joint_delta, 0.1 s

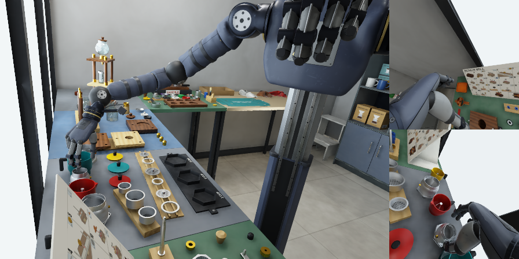R joints -3 50 7 65 80 -48 -49, 442 -578 103, 0 0 -100, 98 20 0, 59, tips 15 9 124, 24 84 125, 6 84 125, -10 40 66, -22 39 60. L joints 88 16 -63 83 51 -98 55, 630 39 536, 0 0 -100, -100 0 0, 96, tips 15 12 123, 21 -106 124, 4 -106 125, -13 -107 122, -28 -104 102. Torso joints 898. Base. Camera 949 86 538, -83 -43 -35, -50 86 11

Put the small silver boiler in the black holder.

R533490488457480519522501t500500500i500500500r500500500l500500500 L500500500499500500500500 B500500500
